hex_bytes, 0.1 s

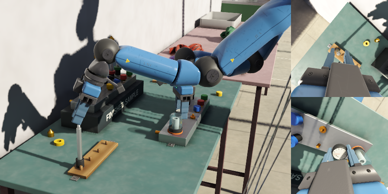R 156 576 1369, 1 100 0, 24 0 -97, 44. L -194 472 1069, -40 91 -7, -17 0 99, 32. Base. Camera 655, 1 35 94, 100 -3 0

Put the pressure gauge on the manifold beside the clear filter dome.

7FF800827800800800AA6800800800800800800AA0800800800
